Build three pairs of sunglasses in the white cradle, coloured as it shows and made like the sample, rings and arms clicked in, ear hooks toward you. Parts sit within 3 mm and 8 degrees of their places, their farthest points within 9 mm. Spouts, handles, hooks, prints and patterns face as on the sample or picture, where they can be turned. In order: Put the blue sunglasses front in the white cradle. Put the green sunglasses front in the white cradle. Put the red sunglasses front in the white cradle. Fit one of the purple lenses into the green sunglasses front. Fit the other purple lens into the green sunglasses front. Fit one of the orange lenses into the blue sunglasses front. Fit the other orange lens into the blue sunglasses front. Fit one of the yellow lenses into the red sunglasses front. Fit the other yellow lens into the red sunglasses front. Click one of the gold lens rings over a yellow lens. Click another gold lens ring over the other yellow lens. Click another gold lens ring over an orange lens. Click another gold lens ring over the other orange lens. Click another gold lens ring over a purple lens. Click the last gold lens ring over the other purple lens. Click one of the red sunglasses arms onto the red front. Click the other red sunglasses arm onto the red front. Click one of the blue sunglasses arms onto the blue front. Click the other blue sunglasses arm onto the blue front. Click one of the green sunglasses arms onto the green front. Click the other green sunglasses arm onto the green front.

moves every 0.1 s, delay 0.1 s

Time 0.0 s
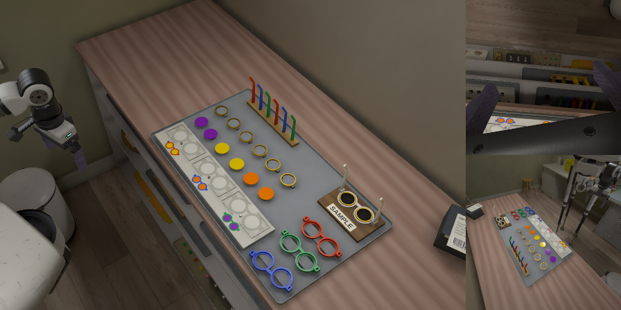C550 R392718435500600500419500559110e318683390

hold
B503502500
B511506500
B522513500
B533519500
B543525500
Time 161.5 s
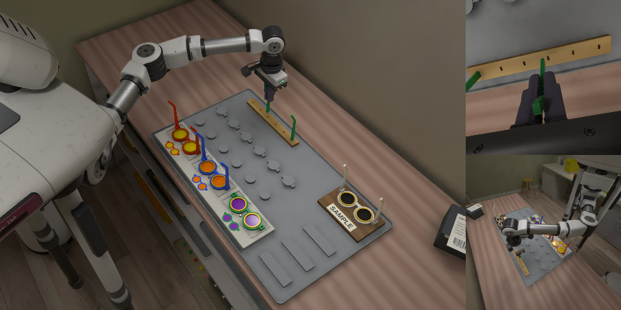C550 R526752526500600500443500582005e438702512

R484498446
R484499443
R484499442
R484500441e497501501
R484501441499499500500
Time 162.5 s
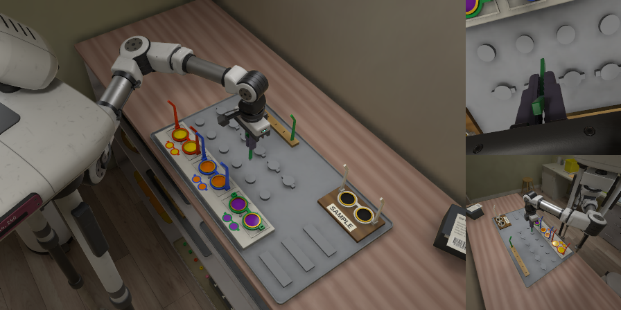C550 R510749470500600501442500582005e432698513

R478500449
R479503459
R482507473
R488511486
R495513494
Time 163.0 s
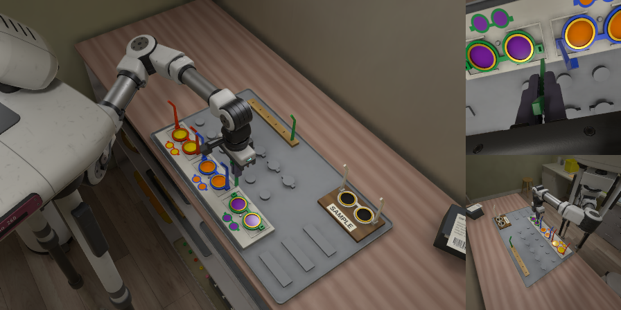C550 R500751447500600501442499582005e437696511

R499510498
R500505500
hold
hold
hold
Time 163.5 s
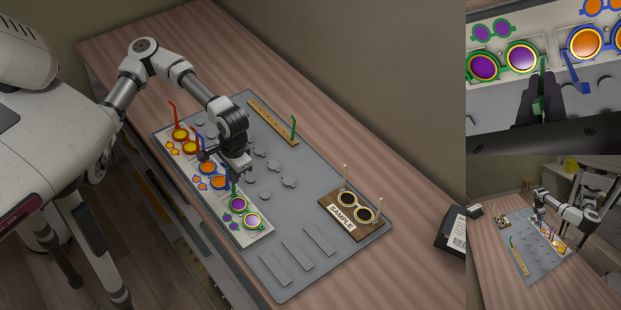C550 R498755445500600500442500582005e437698511

hold
R501501501
R501502501
R500503500
R500503500
R500503500
R500504500
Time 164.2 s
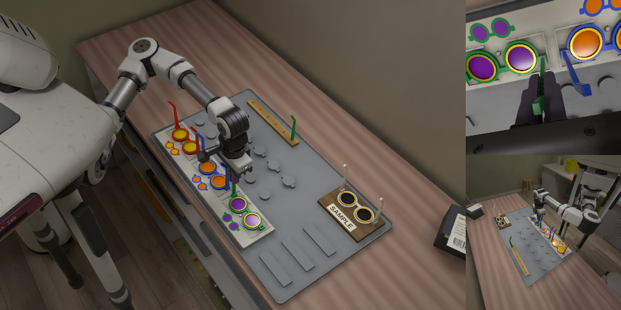C550 R499756446500600500442500582005e437698511

R500504500
hold
R500501500
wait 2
R500507500
R500513500
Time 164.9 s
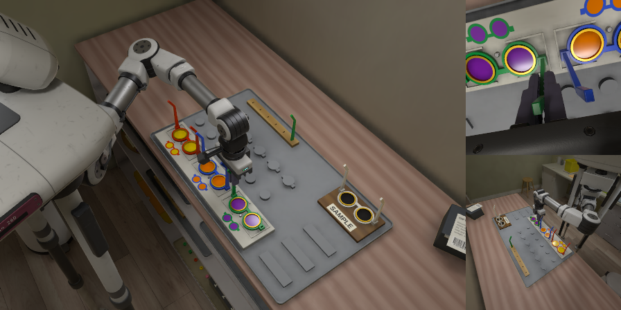C550 R499757446500600500442500582005e437699511

R500516500
R500519500
R500519500
R500519500
hold
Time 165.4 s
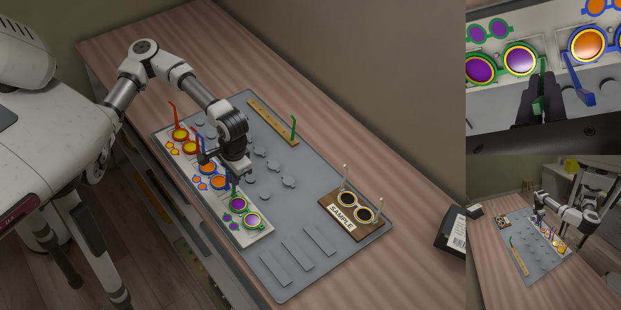C550 R499758446501600500442500582005e437700511

hold
R500510500
R500503500499500501510
R500501500500500500508
R500501500500500500500
hold
